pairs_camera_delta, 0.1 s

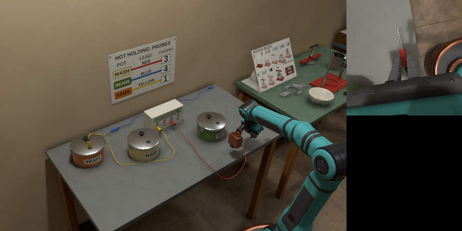R 435 104 1860, 27 59 76, 64 48 -60, 14. Base. Camera 1234, 4 -80 -59

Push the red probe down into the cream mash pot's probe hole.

position x=-8 y=-18 z=-22 rotation rx=+0.0 ry=+0.1 rz=+0.1 grip=-14 | base forward=+0 left=+0 turn_left=+0.0
